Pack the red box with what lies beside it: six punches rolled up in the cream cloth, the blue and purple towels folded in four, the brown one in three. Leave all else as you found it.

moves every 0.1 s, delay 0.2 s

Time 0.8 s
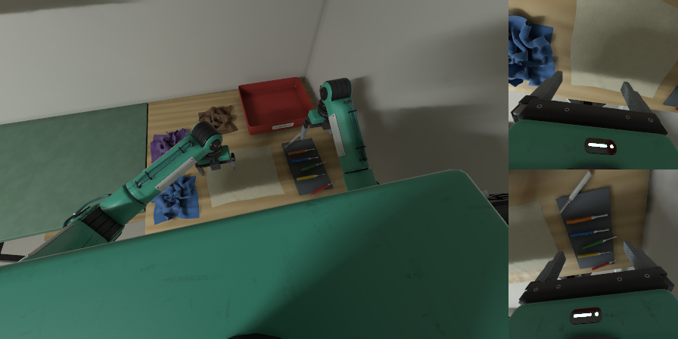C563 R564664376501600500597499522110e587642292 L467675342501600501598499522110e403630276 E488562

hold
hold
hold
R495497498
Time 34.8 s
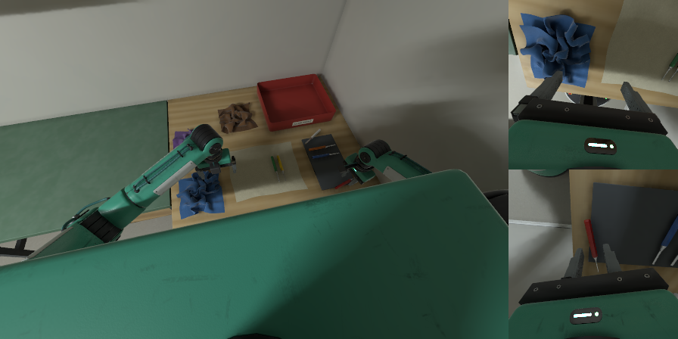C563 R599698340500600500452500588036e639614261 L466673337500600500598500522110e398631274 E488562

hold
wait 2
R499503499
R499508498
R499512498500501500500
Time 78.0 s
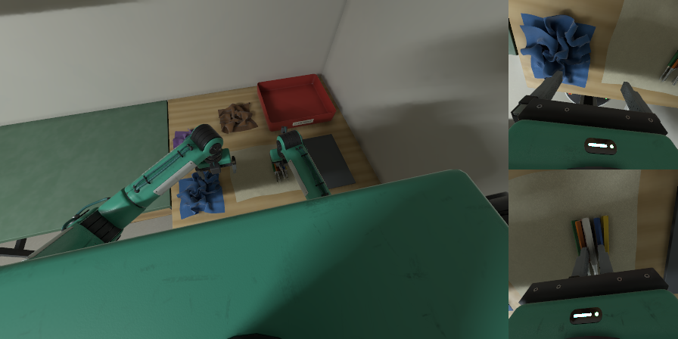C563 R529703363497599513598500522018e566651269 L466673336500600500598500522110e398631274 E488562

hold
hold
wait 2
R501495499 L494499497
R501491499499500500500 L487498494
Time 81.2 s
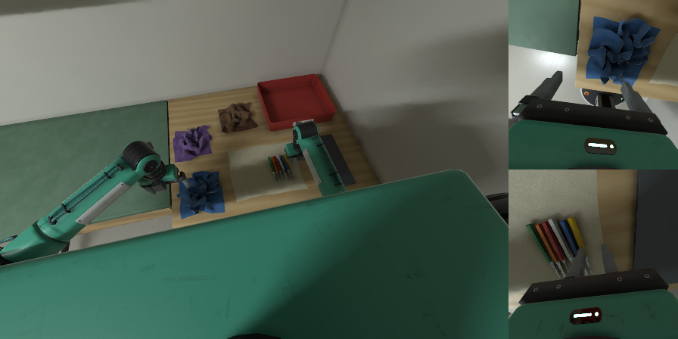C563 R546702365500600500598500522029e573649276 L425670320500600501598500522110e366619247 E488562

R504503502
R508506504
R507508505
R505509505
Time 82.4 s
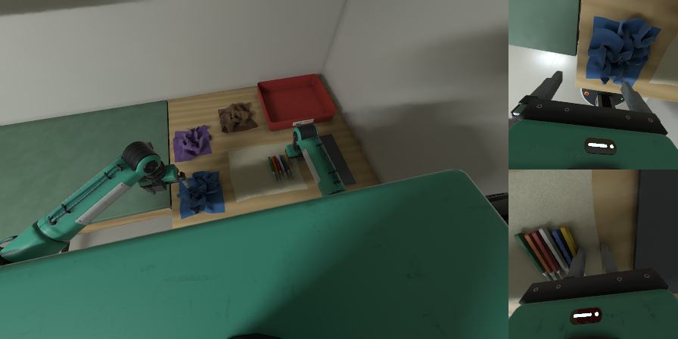C563 R547708368500600500598500522029e573649278 L425671320500600501598500522110e366619247 E488562

hold
hold
hold
R499501499
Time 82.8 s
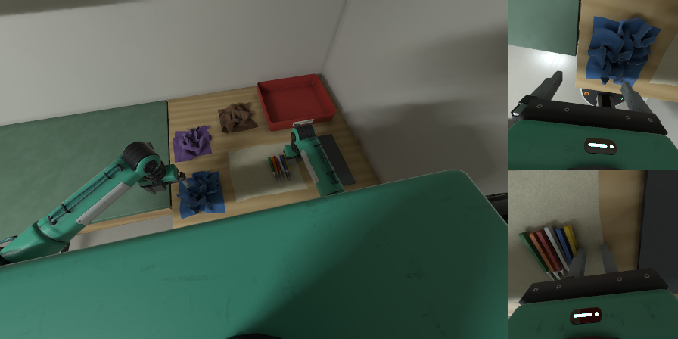C563 R546708367500600500598500522029e572649278 L425671320500600501598500522110e366619247 E488562

R498501499
R498501499
hold
hold
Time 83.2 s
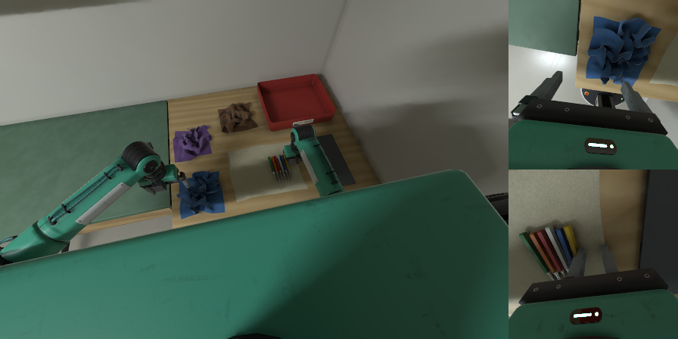C563 R545708367500600500598500522029e572649278 L425671320500600501598500522110e366619247 E488562

hold
hold
R500500499
R500501499
R500502499
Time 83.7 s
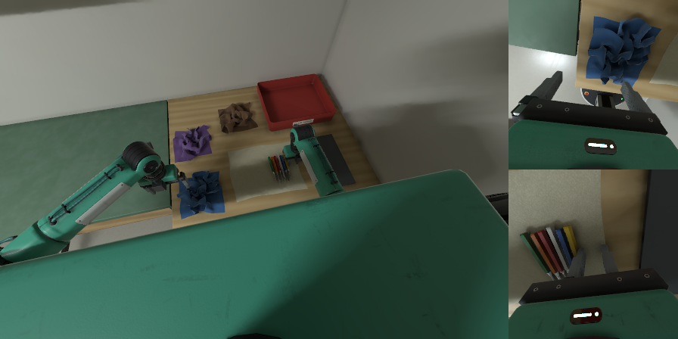C563 R545708367500600500598500522029e571649278 L425671320500600501598500522110e366619247 E488562

hold
hold
hold
hold
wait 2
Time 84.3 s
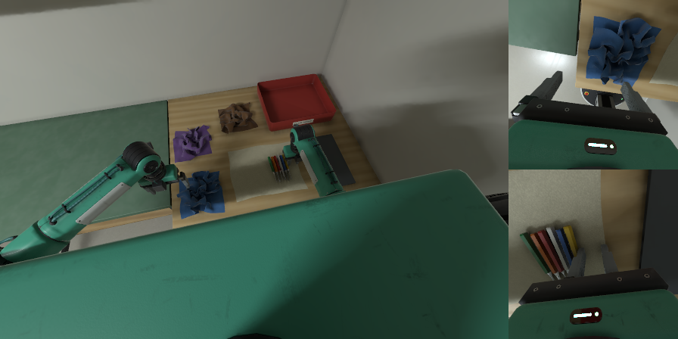C563 R545708367500600500598500522029e571649279 L425671320500600501598500522110e366619247 E488562

R500502499500500500494
hold
R498502498500500500490
R498502498
R498502498500500500493
R498502498
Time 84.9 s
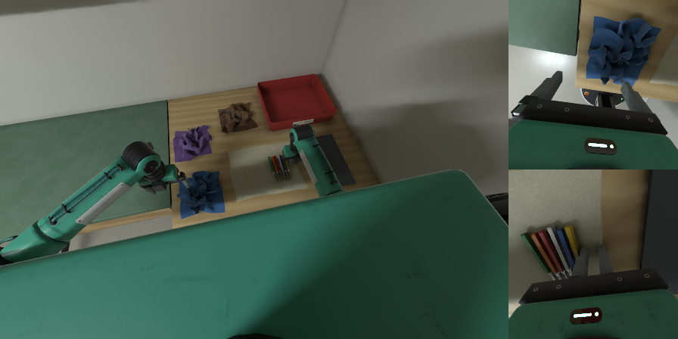C563 R545708367501600500598499522018e571649279 L425671320500600501598500522110e366619247 E488562

R498502498500500500495
R498503498
R498502498500500501495
R497502498
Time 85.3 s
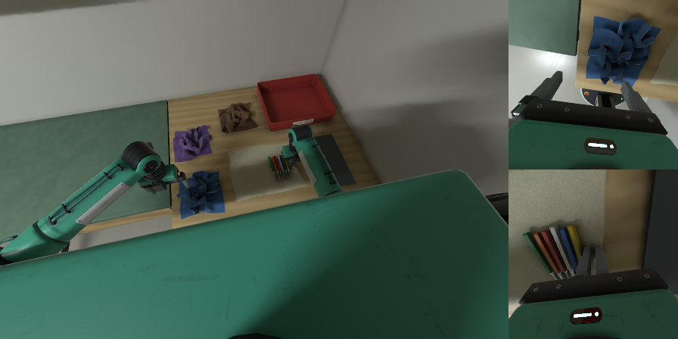C563 R544708367501600500598499522009e571649278 L425671320500600501598500522110e366619247 E488562

R498502498
hold
hold
hold
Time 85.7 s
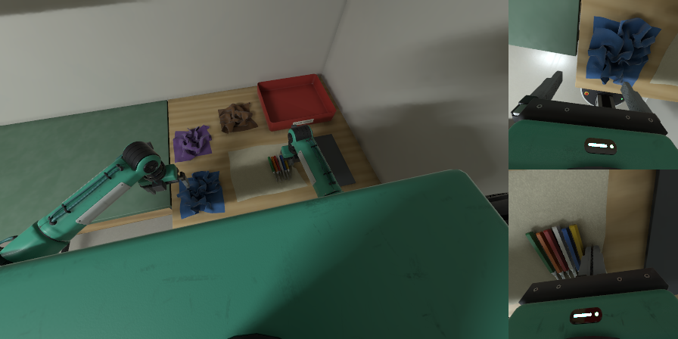C563 R543708367500600501598500522002e570649278 L425671320500600501598500522110e366619247 E488562

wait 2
R500499499500500499500
R499498498500500498500
R499495499500500497500
R498492499501500496500
R498490499501500495500
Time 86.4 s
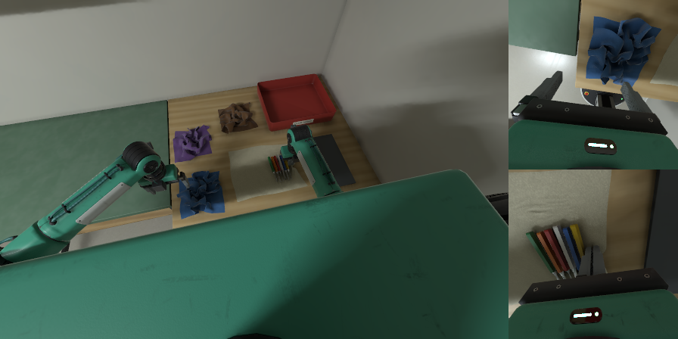C563 R542708367502600501598498522002e570649278 L425671320500600500598500522110e366619247 E488562

R497490498501500495500
R496489498501500495500
R495490498501500495500
R494490498501500495500
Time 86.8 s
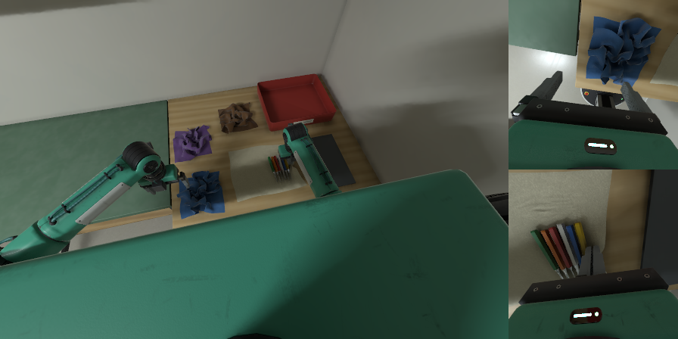C563 R541704366508600502597491522002e569649278 L425671320500600501598500522110e366619247 E488562

R493491498501500495500
R493492497501500494500
R493493497501500494500
R492494497501500495500
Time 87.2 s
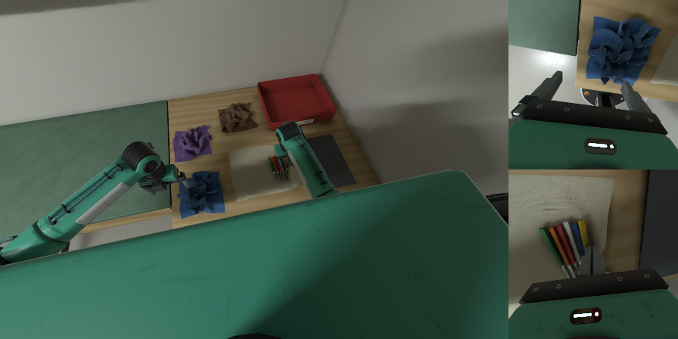C563 R538701366516599503596484522002e567649279 L425671320500600500598500522110e366619247 E488562

R492495498501500496500
R494496498501500497500
R496497498500500498500
R498498499
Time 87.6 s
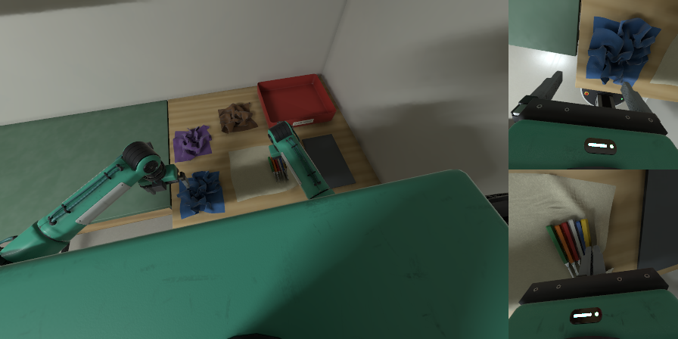C563 R535698365523597505595476521002e565649280 L425671320500600501598500522110e366619247 E488562

hold
hold
hold
hold
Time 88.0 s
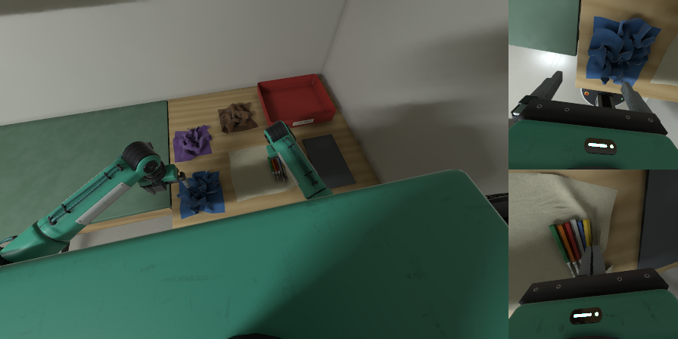C563 R534698365525597505594475521002e564649280 L425671320500600501598500522110e366619247 E488562

hold
R501500499
hold
hold
hold
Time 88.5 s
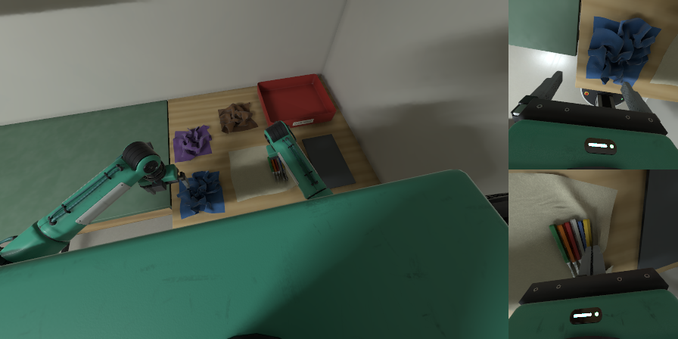C563 R534698365525597505594475521002e564649280 L425671320500600501598500522110e366619247 E488562

R498499498501500499500
R495499497501500498500
R492499497500500498500
R491498498500500497500
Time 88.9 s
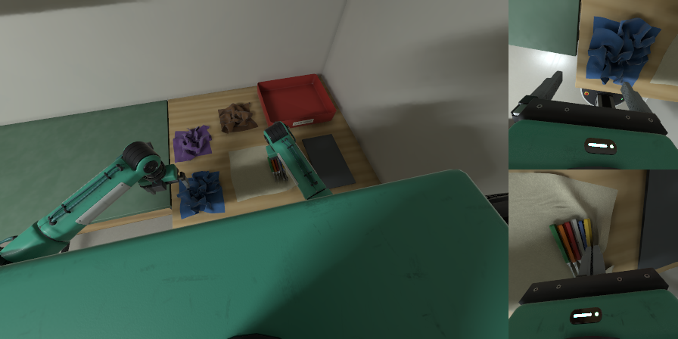C563 R533698364526596505594474521002e563649280 L425671320500600500598500522110e366619247 E488562

R489499497501500497500
R488500496501500497500
R488500496501500497500
R487500496501500497500
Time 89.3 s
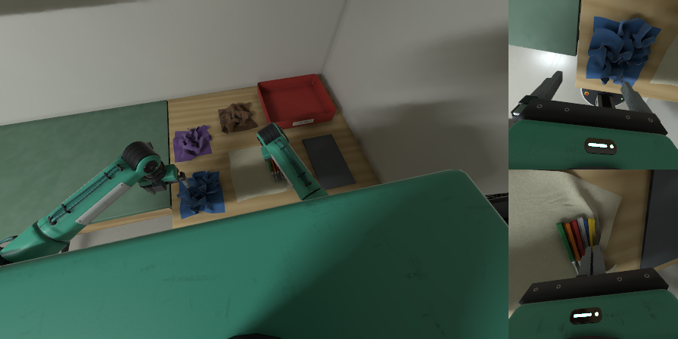C563 R529698363530595506593470521002e561649280 L425671320500600500598500522110e366619247 E488562

R486500496501500496500
R487501496501500496500
R488501497501500497500
R488502497501500497500
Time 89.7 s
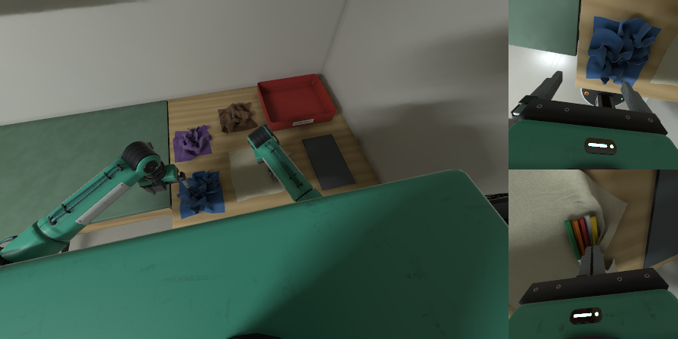C563 R523698362535593507591464521002e556649281 L425671320500600501598500522110e366619247 E488562

R489502497501500497500
R491503496500500497500
R493502497500500498500
R494501498
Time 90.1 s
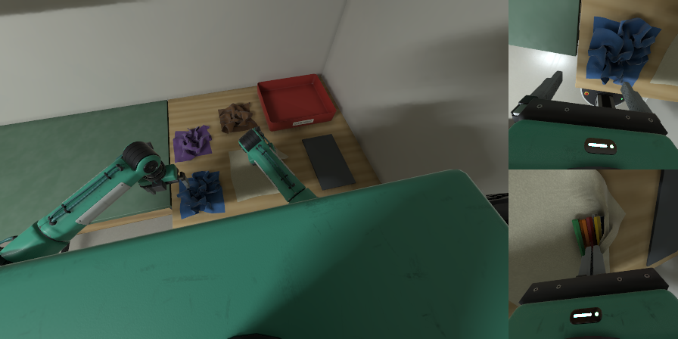C563 R518700361539591508589460520002e552648282 L425671320500600501598500522110e366619247 E488562

R497501499501500499500
hold
R501499499500500500500
hold
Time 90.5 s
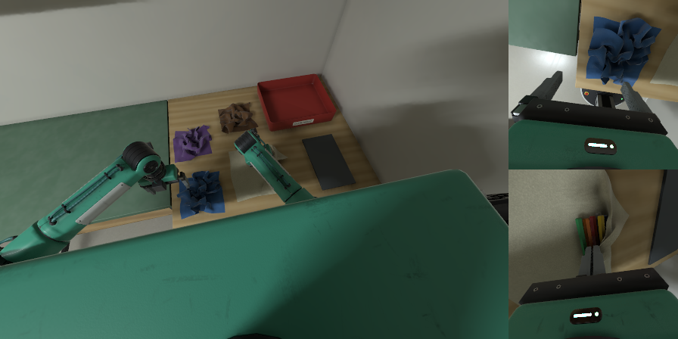C563 R516701360542590509588457520002e550648282 L425671320500600501598500522110e367619247 E488562

hold
R499500499501500497500
R498500499502500493500
R497501499502500490500
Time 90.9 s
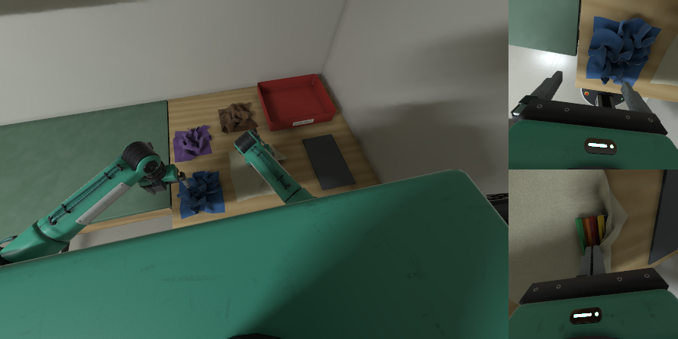C563 R516701360542590509588457520002e550648282 L425671320500600501598500522110e366619247 E488562

R496501498502500488500
R496501498502500489500
R497500499502500491500
hold
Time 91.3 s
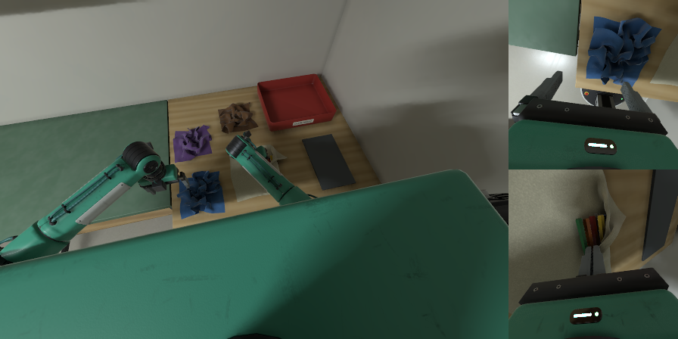C563 R514701360555583511580444519002e546647284 L425671320500600501598500522110e367619247 E488562

hold
hold
hold
hold
hold
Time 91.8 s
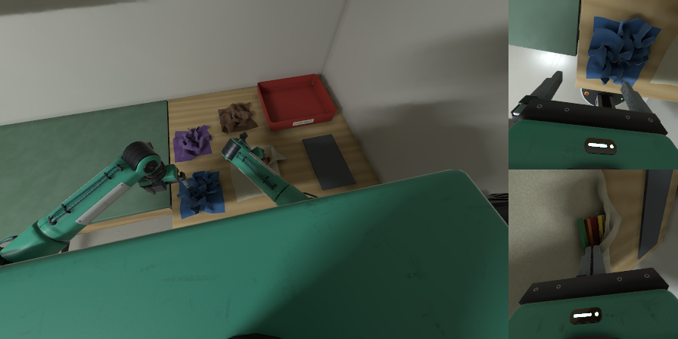C563 R513702360560579513577439518002e543646286 L425671320500600501598500522110e367619247 E488562

R501499499501500500512
hold
hold
hold
hold
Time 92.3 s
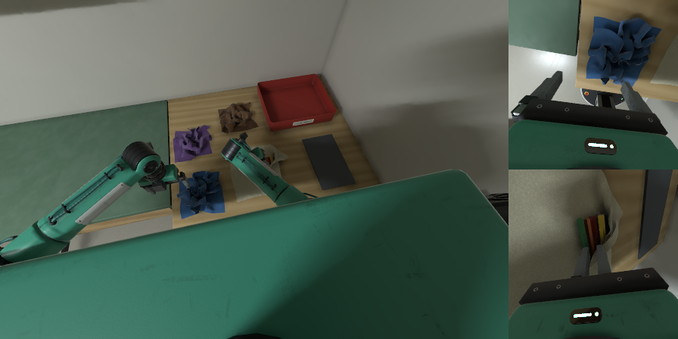C563 R513702360560579513577439517014e544646286 L425671320500600501598500522110e367619247 E488562

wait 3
R497500498
R493500497
R490500497
R488499497
R486497498499500501500
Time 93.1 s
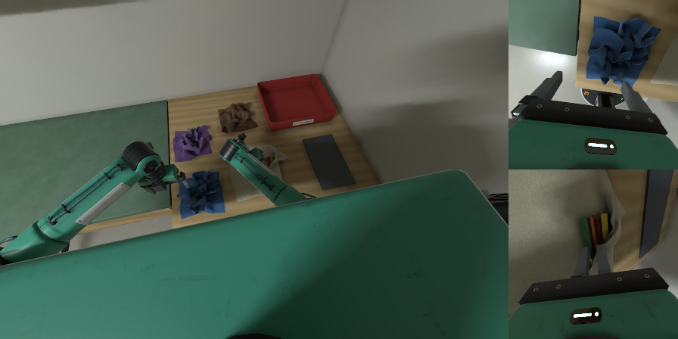C563 R511702359560579513577439517014e542646286 L425671320500600501598500522110e366619247 E488562

R485495498499500504500
R488491500498500509500
R493487501497500513505
R500484504497500514500
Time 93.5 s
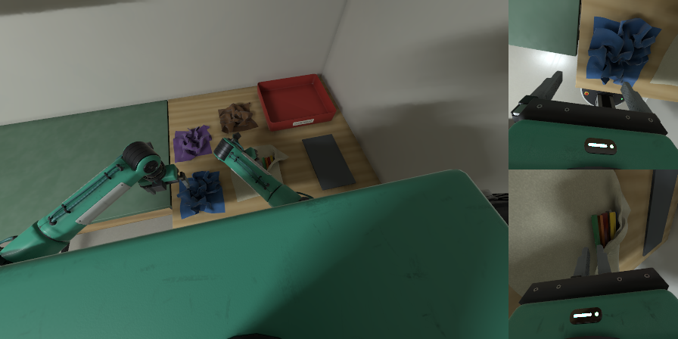C563 R505701359557581512579442518014e538645286 L425671320500600500598500522110e367619247 E488562

R506484506497500514509
R510486507497500514500
R512488507497500514503
R512490506498500513500
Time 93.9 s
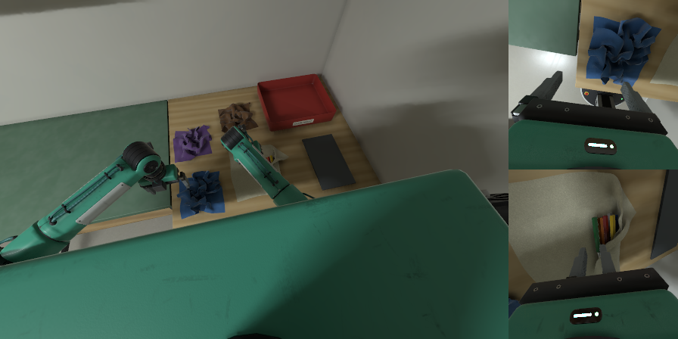C563 R505694361539592508589460520024e541646285 L425671320500600501598500522110e367619247 E488562

R511491505498500511503
R510493504498500509500
R510495504498500507500
R514497506499500506500
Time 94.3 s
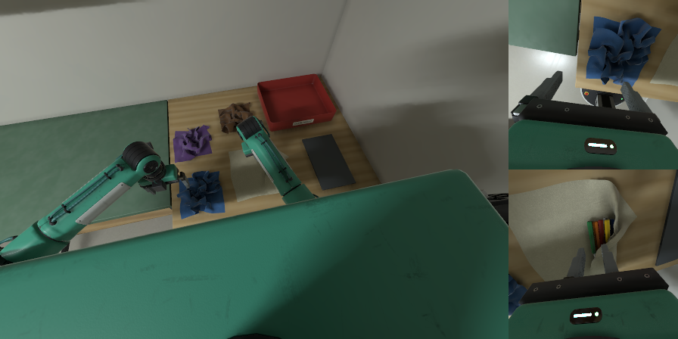C563 R509690364522597504595478521030e546647283 L425671320500600501598500522110e366619247 E488562

R519499509499500505500
R526501512499500506500
R532501514499500507500
R535500515499500507500
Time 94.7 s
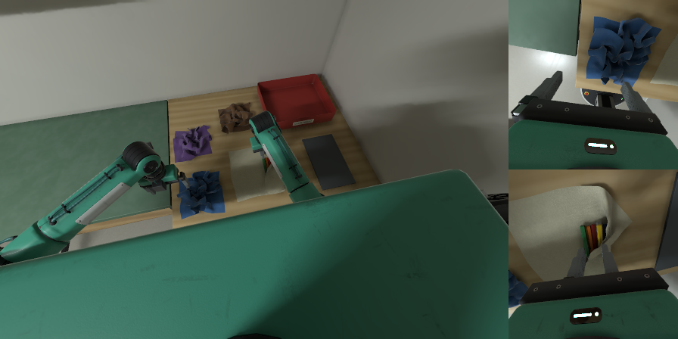C563 R515690367513599502597486522030e550648284 L425671320500600501598500522110e367619247 E488562

R533500515498500507500
R528500513498500506500
R522500510499500504500
R513500506500500502500
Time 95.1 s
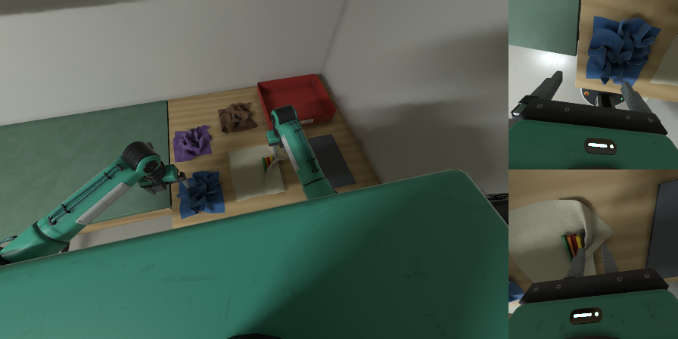C563 R529690374503600500598497522030e558647287 L425671320500600501598500522110e366619247 E488562

hold
hold
hold
hold
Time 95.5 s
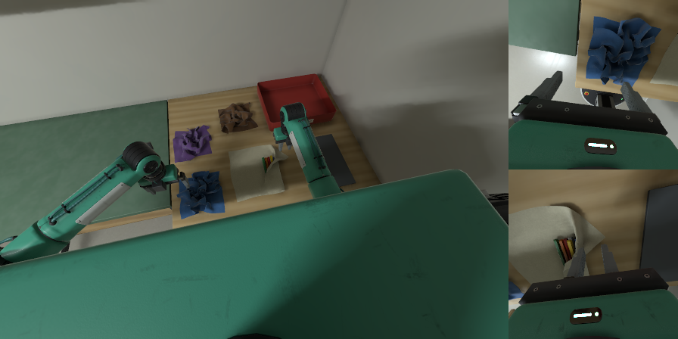C563 R534690376500600499598500522030e561646288 L425671320500600501598500522110e366619247 E488562

R501504499500504500500
R502509499500508500500
R502514500500512500500
R502516500501515501500
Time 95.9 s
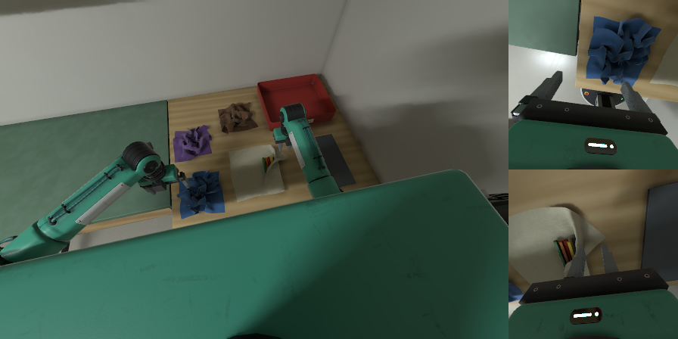C563 R534692376500600499598500518030e561647288 L425671320500600501598500522110e366619247 E488562

R502518500501516501500
R502520499501516500500
R502519500500515500500
R503518500500512500500
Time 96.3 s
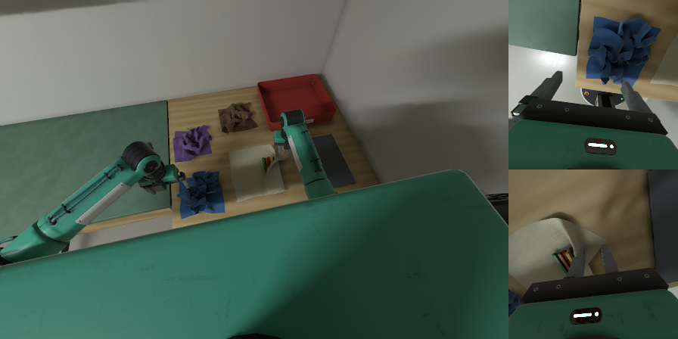C563 R534699376499600500600501497030e557647286 L425671320500600501598500522110e366619247 E488562

R502515500500507500500
R502512499
hold
R501501500501500500500
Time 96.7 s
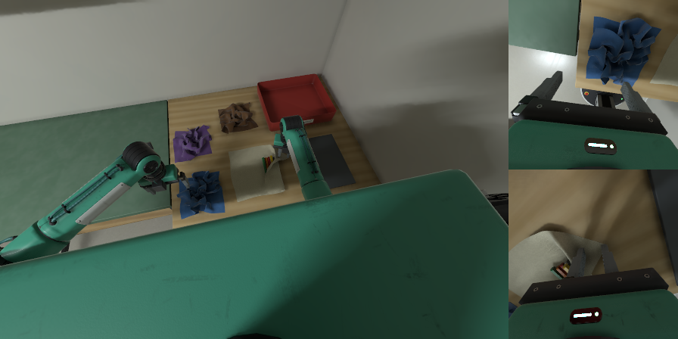C563 R535707376500600499598500482030e555647286 L425671320500600501598500522110e366619247 E488562

R501500499501500500497
R501499499500500500496
hold
R501499500500500500503
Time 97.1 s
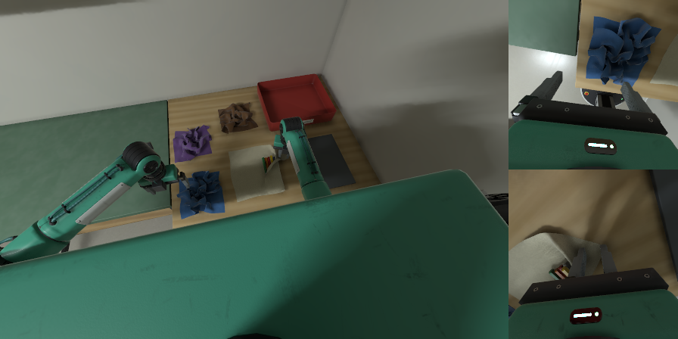C563 R535708377500600500598500482026e555647286 L425671320500600501598500522110e366619247 E488562

hold
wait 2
R500500499
R500502499
R501503499
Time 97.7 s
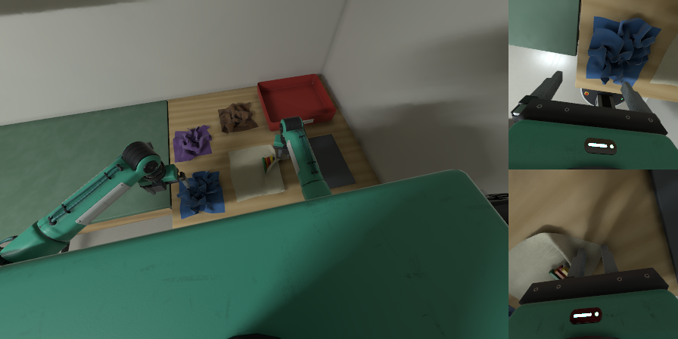C563 R535708377500600500598500482029e555647286 L425671320500600501598500522110e366619247 E488562

R501503499
hold
R501503499500500500494 L501499500
hold
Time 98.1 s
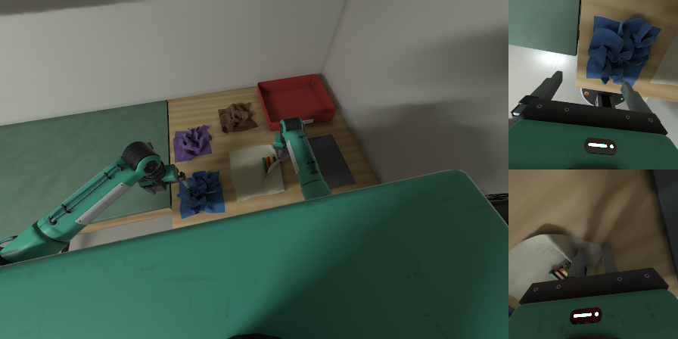C563 R535708377500600500598500482029e555647286 L425671320500600501598500522110e366619247 E488562

R500502499500500500493
hold
R499502499500500500494
hold
